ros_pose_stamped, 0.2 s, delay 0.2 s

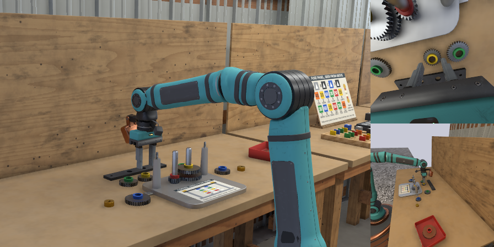R 705 -40 58, 0 0 -100, 3 100 0, 44. Camera -459 1051 525, 66 -73 -20, -74 -67 3
pose: {position: {x: 0.7049, y: -0.0404, z: 0.0580}, orientation: {x: 0.015, y: 1.000, z: 0.000, w: 0.000}}
gripper: {position: 0.0437}

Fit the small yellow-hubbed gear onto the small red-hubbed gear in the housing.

pose: {position: {x: 0.7051, y: -0.0402, z: 0.0483}, orientation: {x: 0.015, y: 1.000, z: 0.000, w: 0.001}}
